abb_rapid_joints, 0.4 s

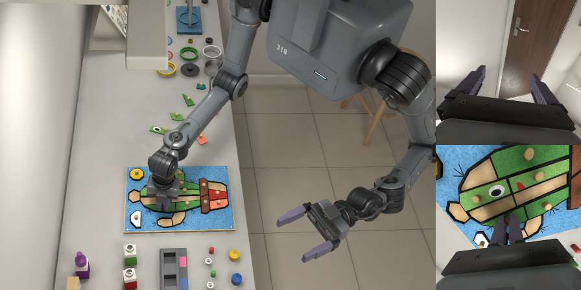R joints 2 0 -11 84 -10 -85 -20, 429 -164 29, 0 0 -100, -65 76 0, 11. L joints -36 14 22 137 -25 -7 29, 428 296 399, 97 -26 -3, 26 97 0, 94. Torso joints 573. Base. Camera 1075 578 1470, -50 -42 -75, -71 70 8
T_ROB_R: MoveAbsJ [1.9,0.4,-10.7,83.6,-10.2,-85.5,-19.5], vmax, fine, tool0;
T_ROB_R: g_MoveTo 10.7;
T_ROB_L: MoveAbsJ [-35.6,14.0,22.2,137.1,-24.7,-6.7,28.6], vmax, fine, tool0;
T_ROB_L: g_MoveTo 94.0;
Set_torso [572.9];
Set_base [0.0,0.0,0.0];

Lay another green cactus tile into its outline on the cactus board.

T_ROB_R: MoveAbsJ [1.9,0.4,-10.8,83.5,-10.2,-85.4,-19.5], vmax, fine, tool0;
T_ROB_R: g_MoveTo 25.7;
Set_base [-0.2,0.1,0.0];
